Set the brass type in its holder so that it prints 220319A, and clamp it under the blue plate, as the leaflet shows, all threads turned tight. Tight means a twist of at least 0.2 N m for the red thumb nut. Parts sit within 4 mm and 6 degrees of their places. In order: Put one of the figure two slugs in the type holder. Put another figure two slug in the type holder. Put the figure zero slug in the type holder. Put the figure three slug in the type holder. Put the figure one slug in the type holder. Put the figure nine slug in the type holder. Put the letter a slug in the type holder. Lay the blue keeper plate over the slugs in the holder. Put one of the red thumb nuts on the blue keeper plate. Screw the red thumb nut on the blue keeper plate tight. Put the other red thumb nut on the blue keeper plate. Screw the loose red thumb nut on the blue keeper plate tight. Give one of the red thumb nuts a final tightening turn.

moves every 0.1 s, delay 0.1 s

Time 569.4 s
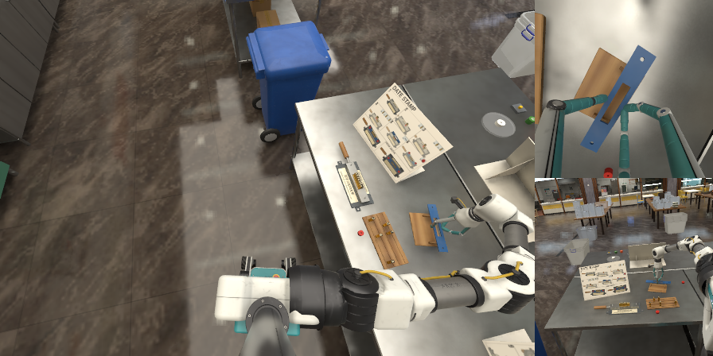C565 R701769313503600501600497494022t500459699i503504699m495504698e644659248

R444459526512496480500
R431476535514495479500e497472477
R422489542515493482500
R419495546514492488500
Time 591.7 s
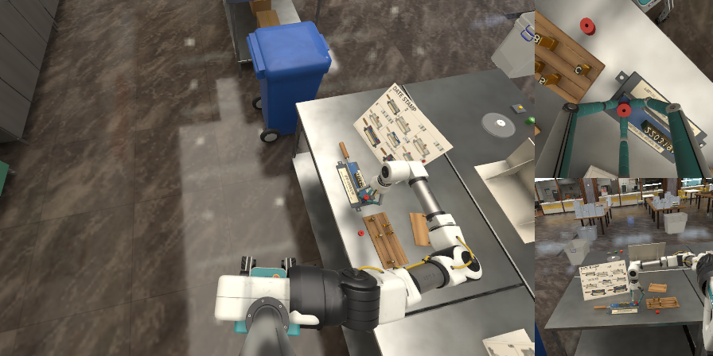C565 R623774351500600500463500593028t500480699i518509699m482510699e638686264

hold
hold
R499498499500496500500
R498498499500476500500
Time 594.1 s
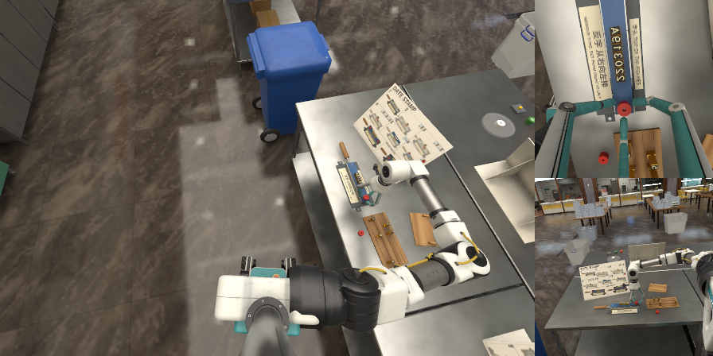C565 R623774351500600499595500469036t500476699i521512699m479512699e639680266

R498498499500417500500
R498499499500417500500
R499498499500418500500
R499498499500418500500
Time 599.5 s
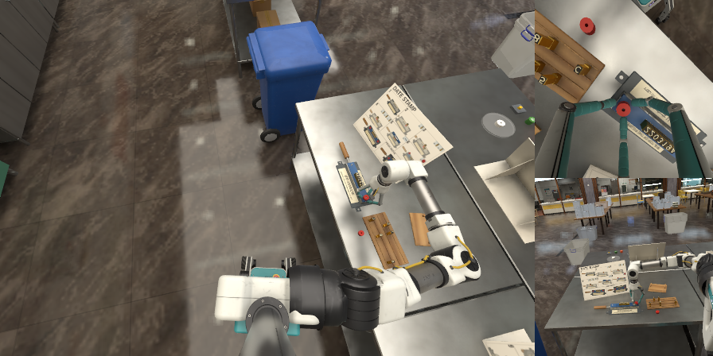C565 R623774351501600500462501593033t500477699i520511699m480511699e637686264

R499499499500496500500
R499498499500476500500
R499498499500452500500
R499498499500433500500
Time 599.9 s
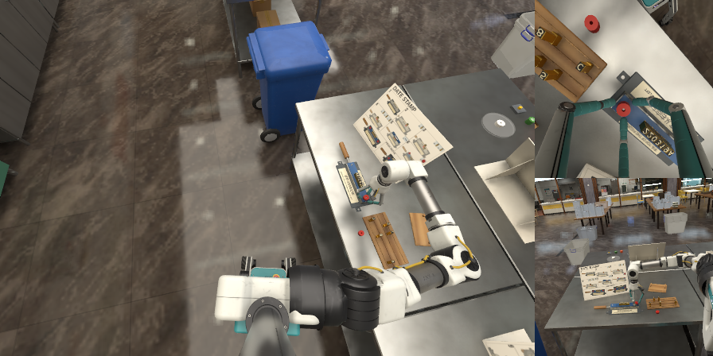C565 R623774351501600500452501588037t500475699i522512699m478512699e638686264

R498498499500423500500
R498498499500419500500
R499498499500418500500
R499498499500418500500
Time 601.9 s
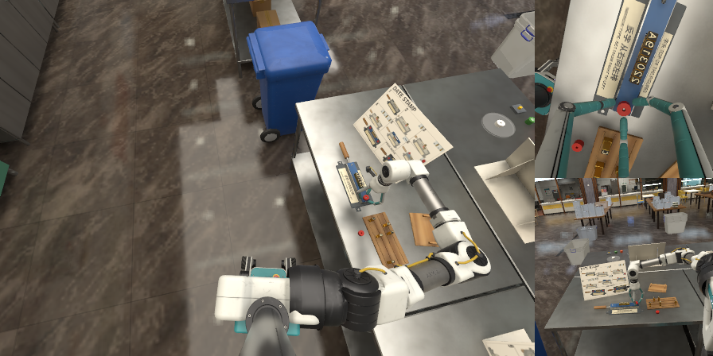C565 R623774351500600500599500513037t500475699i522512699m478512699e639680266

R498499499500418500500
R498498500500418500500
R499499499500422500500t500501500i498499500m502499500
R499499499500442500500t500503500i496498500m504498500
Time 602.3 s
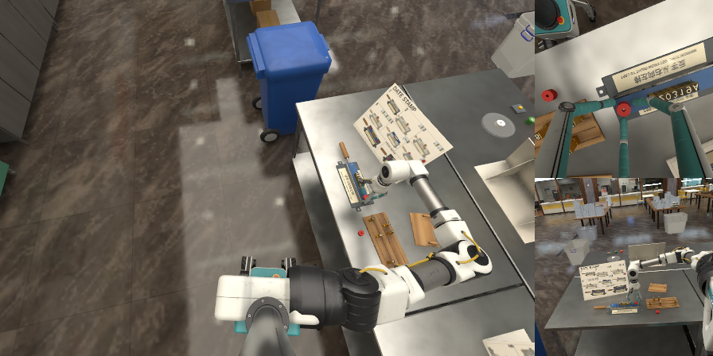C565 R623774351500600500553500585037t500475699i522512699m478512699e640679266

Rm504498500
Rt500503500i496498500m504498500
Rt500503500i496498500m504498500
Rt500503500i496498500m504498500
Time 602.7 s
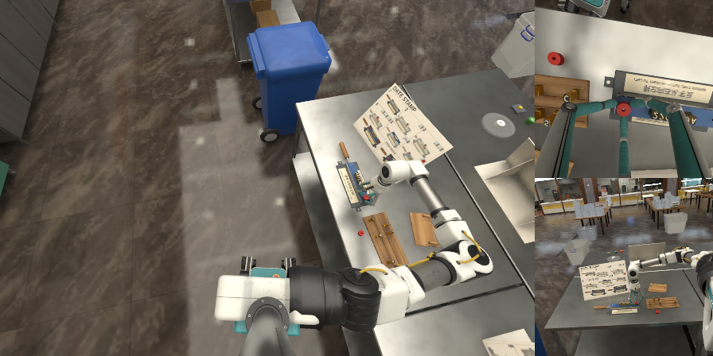C565 R623774351500600500517500599028t500479699i517510699m483510699e640678266

Rt500503501i496498500m501500500
Rt500499501i501500500
Rt500503499i494496498m507496498
Rt500509496i487493495m514492495
Rt500511496i484491494m516491494
hold
Rm515491494
Rt500510497i484492494m516490494
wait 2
R498498499500524500500t500511497i483491494m517490494
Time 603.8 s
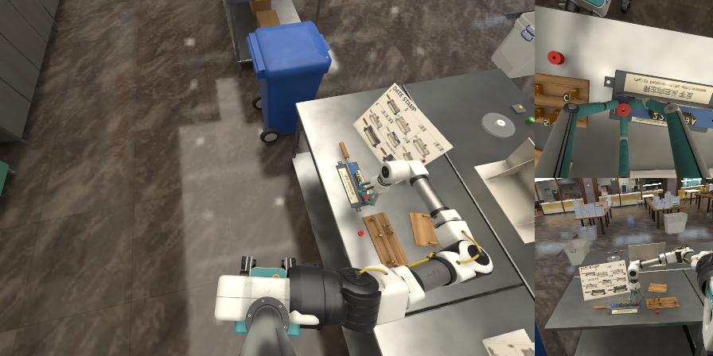C565 R623774351500600500516500599021t500482698i515508699m485509699e640678266

R499498499500549500500m517490493
R498498499500569500500
R499498499500577500500
R498498499500580500500
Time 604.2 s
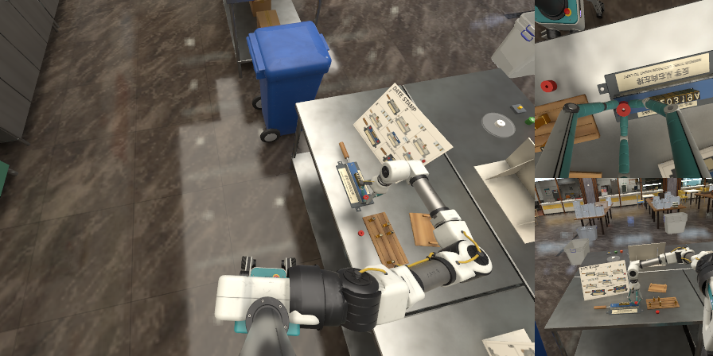C565 R623774351500600500552500586021t500482699i515508699m485509699e639679266

R498498499500582500500
R498498499500582500500
R498498499500582500500
R498498499500582500500
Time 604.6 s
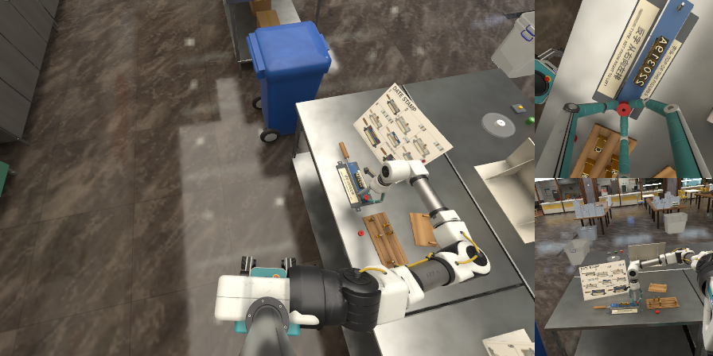C565 R622774351500600499600500505021t500483698i515508699m486509699e639680266

R498498499500582500500t500510497i482491493m517488493
R498498499501583500500
R498498499501583500500
R498498499500582500500
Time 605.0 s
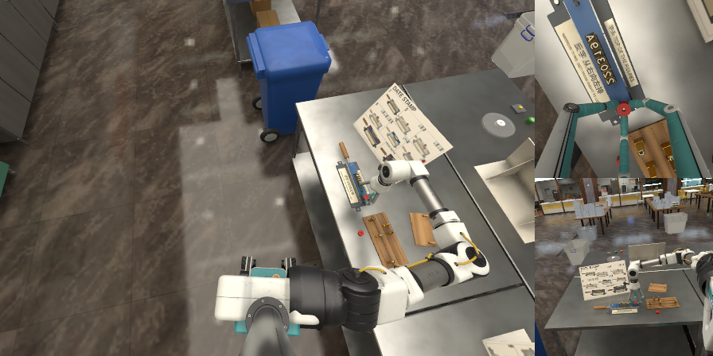C565 R622774351499600500567500426021t500483698i515508699m486509699e639681265

R498498499500582500500
R498498499500582500500
R498498499500582499500
R498498499500582500500
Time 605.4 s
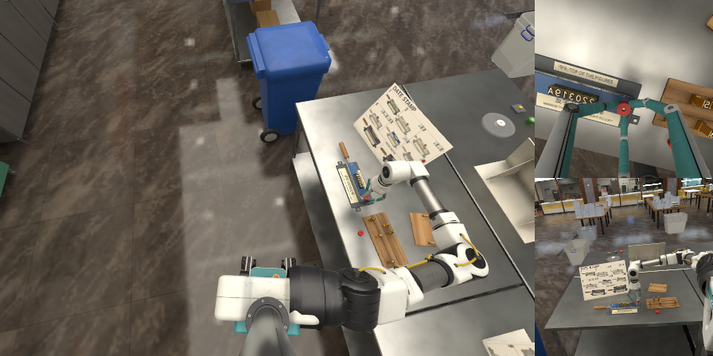C565 R622774351500600500486500401021t500483699i515508699m486509699e639681265

R498498499500582500500
R498498500500582500500
R498498500500582500500
R499498500500583500500
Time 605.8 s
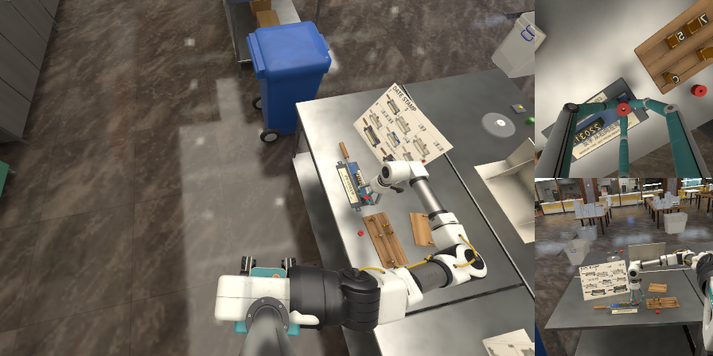C565 R622774351500600500415500448021t500482699i515508699m486508699e638683264

R499498499500583500500i481493493m516490494
R499498499500583499500
R499498499500582499500
R499498499500582500500
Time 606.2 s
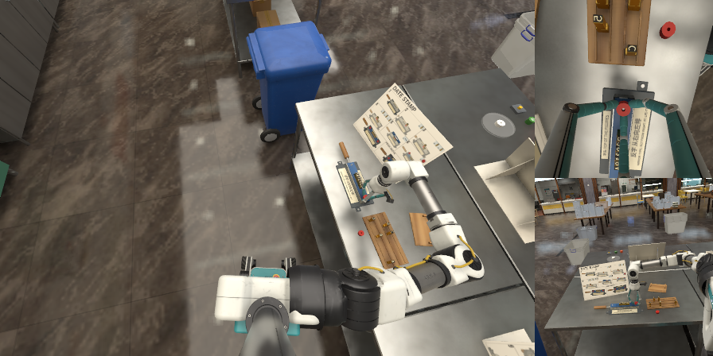C565 R622774351500600500406500534021t500482699i514508699m485508699e638684264

R499498499500578500500t500508498i486494495m513492495
R499498499500558500500t500503499i496498498m505497498
R499498499500534500500t500499500i501500500m500501500
Rt500499500i501501500m499501500
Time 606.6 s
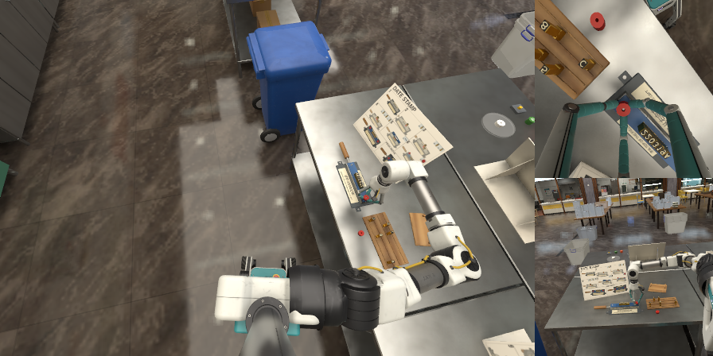C565 R622774351500600500451500587022t500482699i515508699m485508699e637686264

Rt500498500i501501500m498500500
Rt500498500i501502500m498500500
Rt500495500i505503500m495502500
Rt500496500
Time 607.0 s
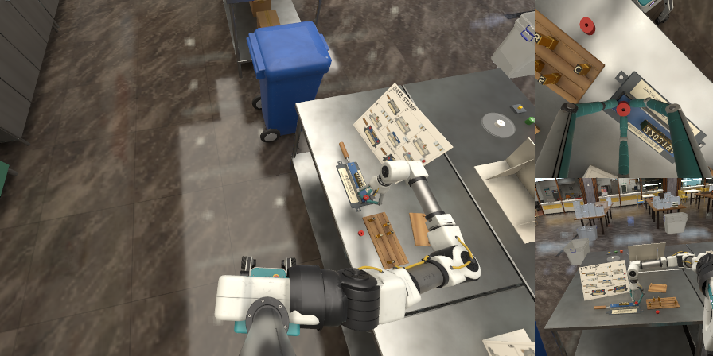C565 R623774351500600500462500593028t500479699i517510699m482510700e637686264

Rm497502500
Ri501501500
R499498499500496500500
R499498499500475500500t500500501
R499498499500452500500
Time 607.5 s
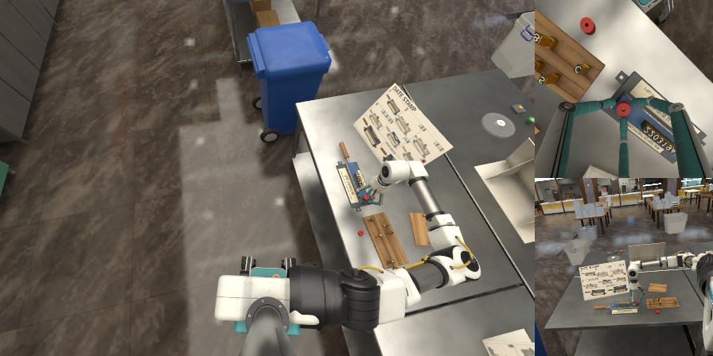C565 R623774351500600500461500592036t500475699i521512699m479512700e638686264

R499498499500433500500
R498498499500423500500
R498498499500420500500
R498498499500418500500
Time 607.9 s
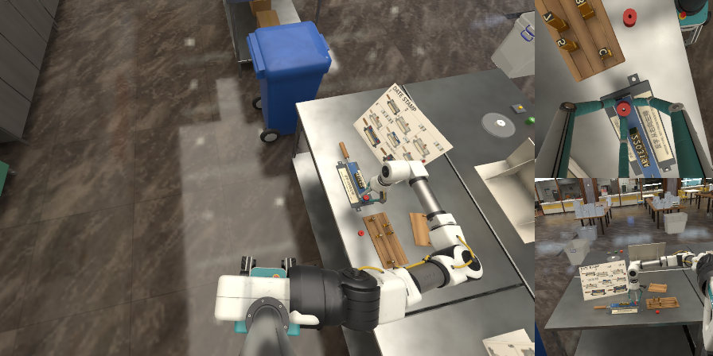C565 R623774351500600500417500555037t500475700i521512699m479512700e638685264

R499498499500418500500
R499499499500418500500
R499498499501418500500
R499499499501418500500
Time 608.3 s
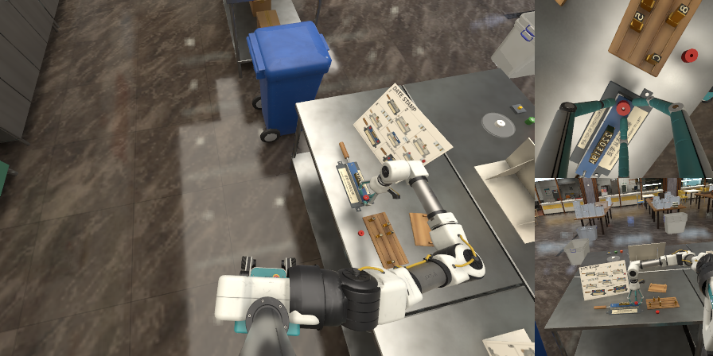C565 R623774351500600500404500471037t500475700i521512699m479512700e638683265

R499498499500418500500
R499499499500418500500
R499498499500418500500
R499498499500418500500
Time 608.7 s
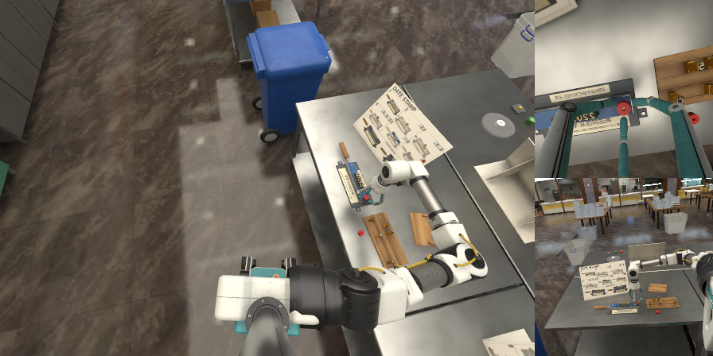C565 R623774351500600500462500408037t500475700i521512699m479512700e639682265

R499499499500418500500
R499498499500418500500
R499499499500417500500
R499498499500417500500
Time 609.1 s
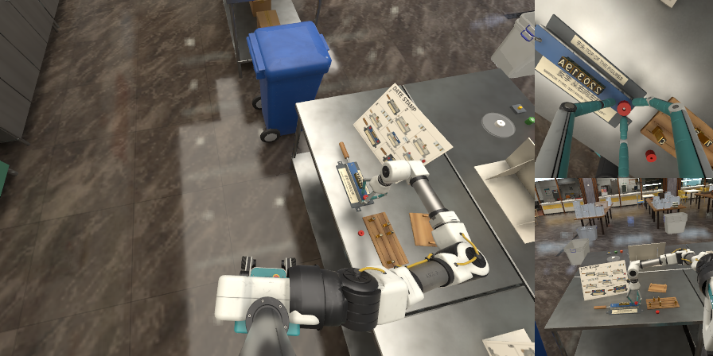C565 R623774351500600500537500407037t500475700i521512699m479512700e639681265

R499498499500418500500
R499498499500418500500
R499499499500418500500
R499499499500418500500
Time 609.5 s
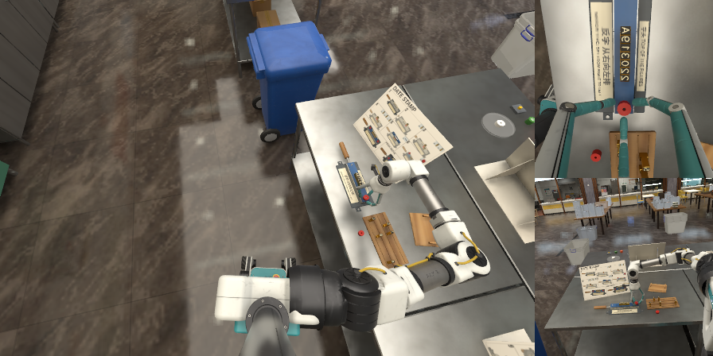C565 R623774351500600500598500480037t500475700i521512699m479512700e639680266

R499499499500418500500
R498498499500418500500
R498498500500418500500
R498498499500422500500t500504500i498499500m503499500
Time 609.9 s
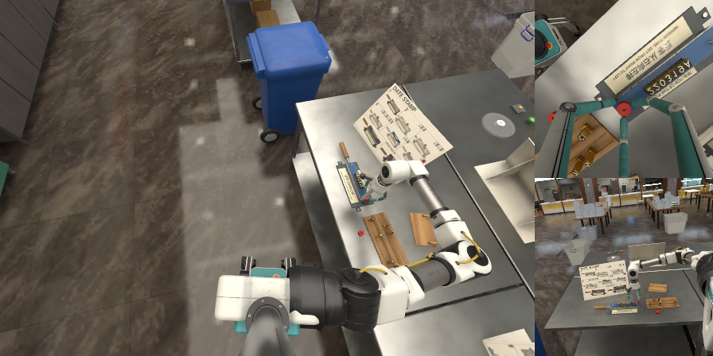C565 R623774351500600500577500563037t500475700i521512699m479512700e640679266

R499499499499442500500t500506500i496498500m505497500
R499499499499466500500t500506500i496498500
Rt500506500i496498500m505497500
R499498499500495500500t500506500i496498500m505497500
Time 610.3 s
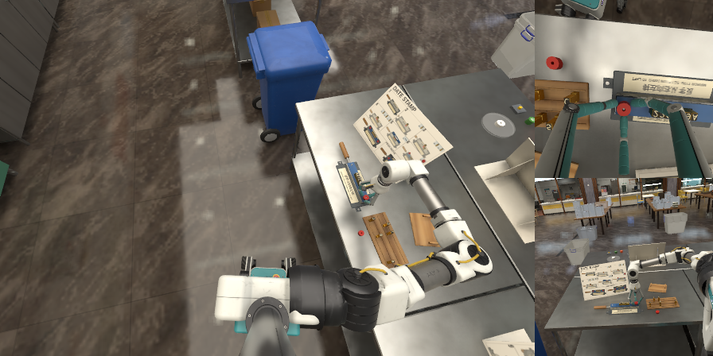C565 R623774351500600500519500598027t500481700i518511699m483510700e640678266

Rt500501499i496498500m501500499
Rt500504499i499499500m503498499
Rt500509497i493495497m510494496
Rt500513496i488493495m515492495
hold
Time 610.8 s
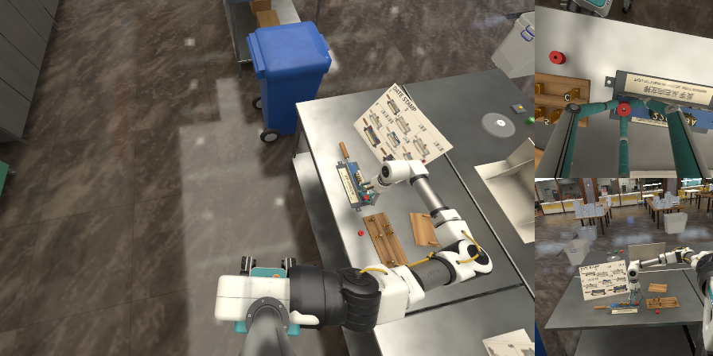C565 R623774351500600499515501599024t500482700i516510700m483509700e640678266

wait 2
R498498500500525500500t500516495i482490494m519489493
R498498500500549500500t500518494i480489492m521487491
R498498500500570500500t500520493i476488490m524485490
R499498500501578500500t500522492i473488489m527483488
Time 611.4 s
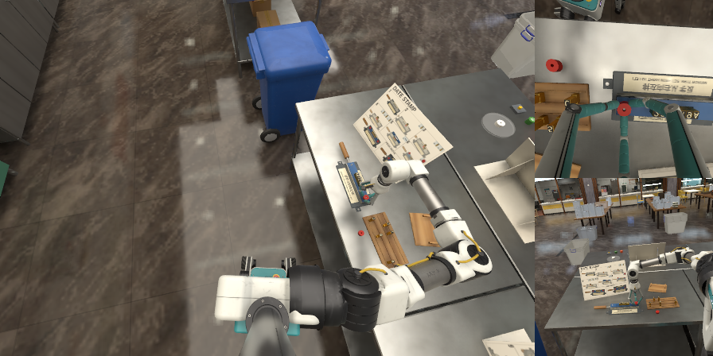C565 R623774351500600499534501594021t500484700i516507699m485509699e639679266

R499498499501581500500t500524491i470487487m530481486
R499498499501582500500
R499498499500582500500
R499498499500582500500
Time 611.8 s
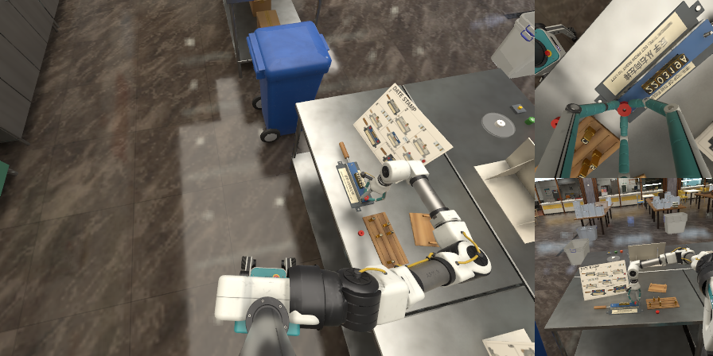C565 R622774351500600500593500537020t500485699i515507699m485509699e639679266

R499498499500582500500
R499498499500582500500i470488487
R499498498500582500500
R499498498500582500500
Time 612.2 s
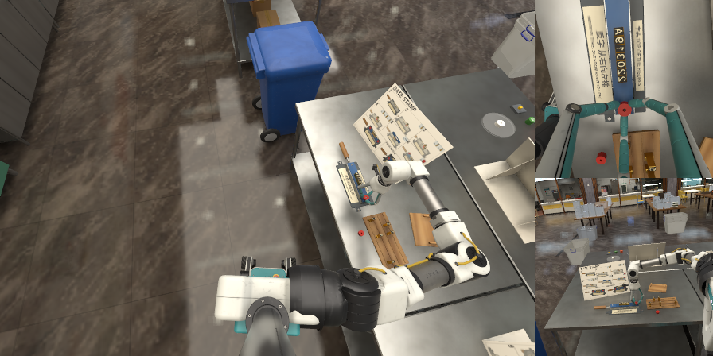C565 R622774351499600500592501462020t500485699i515507699m485509699e639680265

R499498498500582500500
R499498498500583500500i469488487
R498498498500583500500
R498498498500583500500
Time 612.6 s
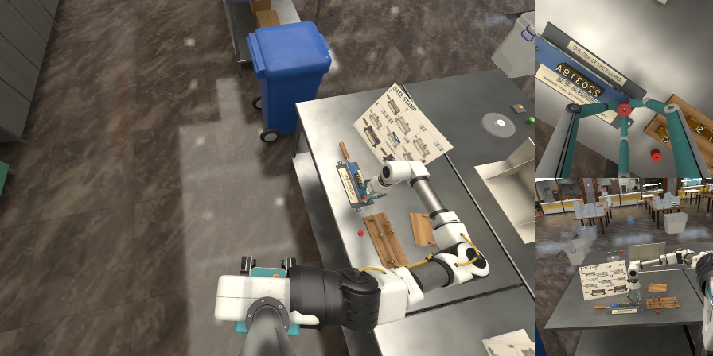C565 R623774351499600501519501402020t500485699i515508699m485509699e639681265

R498498498500582500500i469489486
R497498498500582500500
R497498498500582500500
R497498498500582500500
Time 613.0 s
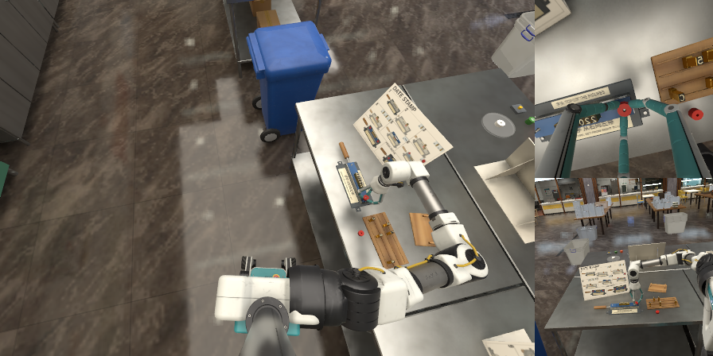C565 R623774351500600501436501424020t500485699i515508699m485509699e639682264

R497498499500582500500
R497498499500582500500
R497498500500582500500
R497498500500583500500
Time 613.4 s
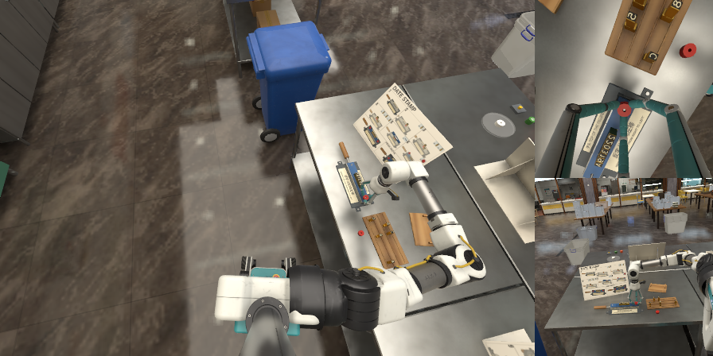C565 R623774351501600501400501490020t500485699i514508699m484508699e638684264

R497498500500583500500i469490487m530482486
R497498500501579500500t500517494i476492491m523486490
R498498501501558500500t500506498i492497497m508495497
Rt500499500i501500500m500501500
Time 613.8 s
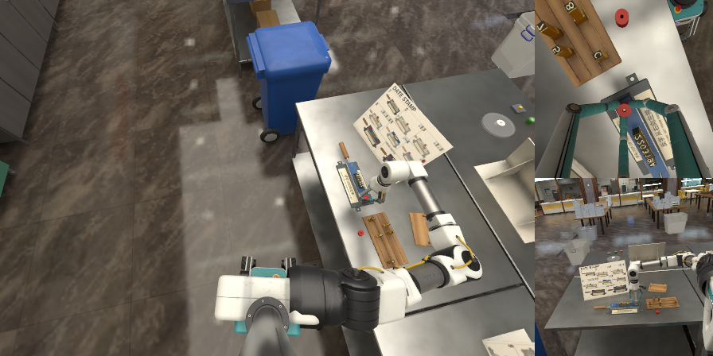C565 R622774351501600500437501578020t500485699i514509699m484508699e637686264

Rt500499500m499501500
R498498500500505500500t500499500i501501500m498501500
Rt500499500i501502500m498501500
Rt500495500i504504500m495502500
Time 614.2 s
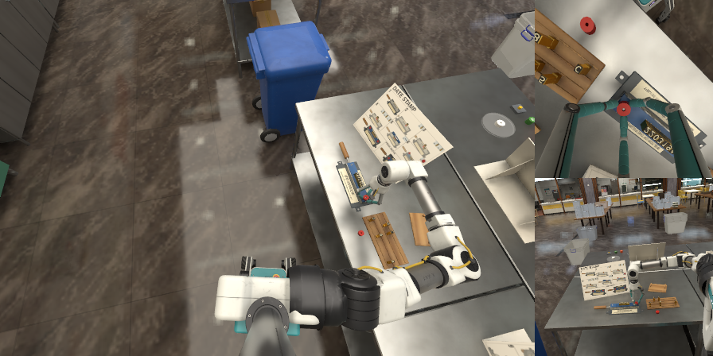C565 R622774351501600500462500593026t500481700i517509699m483510700e637686264

Rt500494499m496502500
Rt500495500
Rt500498500
Ri501500500
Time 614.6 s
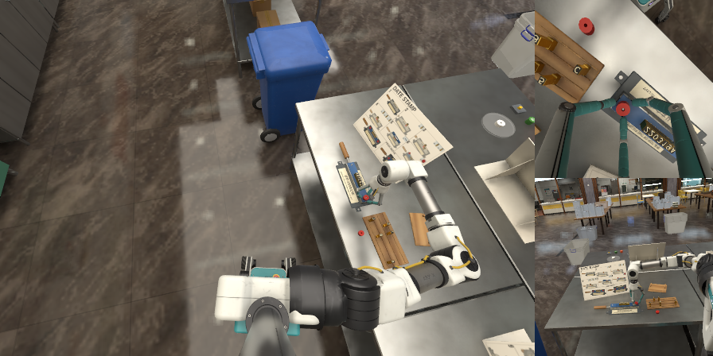C565 R622774351501600500463500593036t500475699i521513699m478512700e637686264

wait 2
R499488499500499500500m500501500
R499477498500496500500
R498466493503485498500
R495464486506472495500
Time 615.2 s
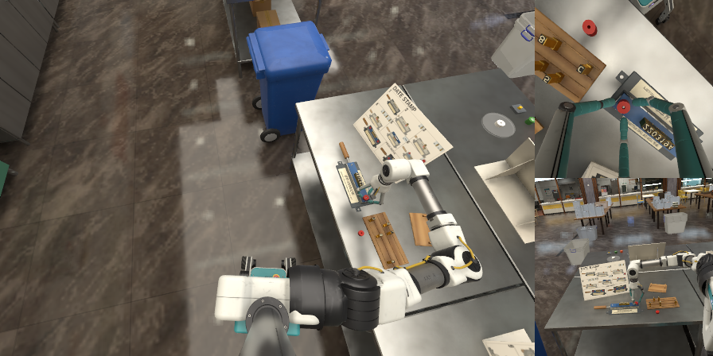C565 R623772351501600500462500592037t500475699i521513699m478513700e638685264

R493470477509461491500
R491478471510455487500
R490487468509452485500
R489493467507450484500
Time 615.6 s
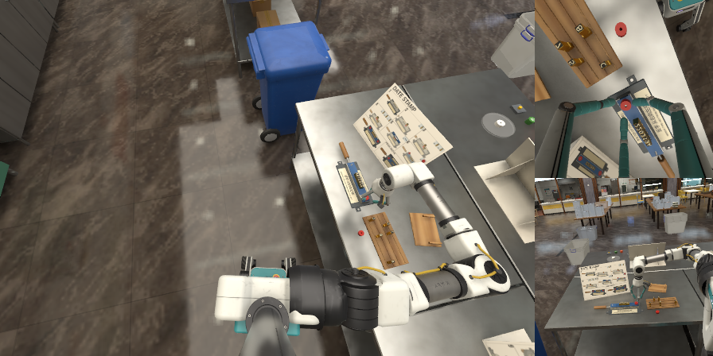C565 R622762345509599511428499569038t500475699i521513699m478513700e643674256

R489497468504450483500
R489499469501450483500
R490499470497450484500
R491499471493450485500
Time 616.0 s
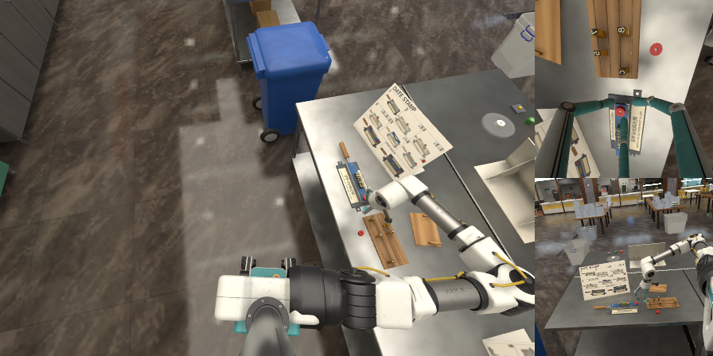C565 R620761338517596522405510529038t500475699i521513699m478513700e645658248

R492499472491450486500
R492499473490450486500
R492499473489450486500
R493499473488450487500
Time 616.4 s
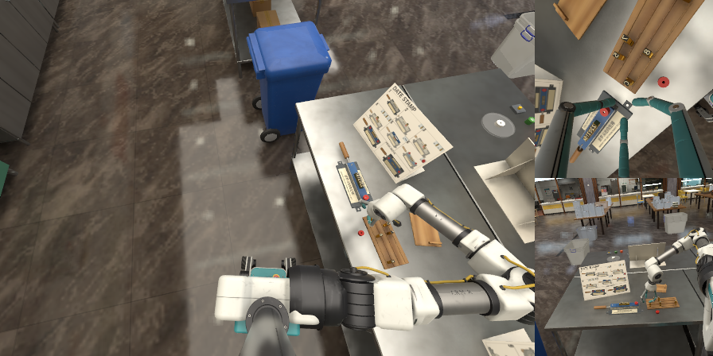C565 R618761328520595525409527468038t500475699i521513699m478513700e646649245

R493499473486450489500
R494500473485450491500
R493502474483450495500
R494505475482450498500e498485499
